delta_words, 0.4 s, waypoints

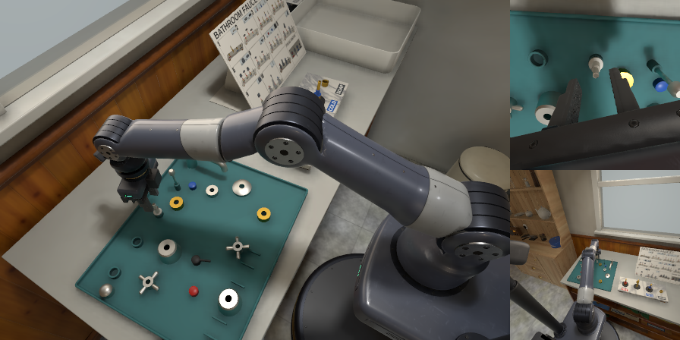R -268 664 400, -1 100 -1, 10 1 99, 36. Base. Camera 749, -1 81 59, 100 2 0

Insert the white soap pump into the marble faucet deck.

R right 2 down 47 away 1 B500500500
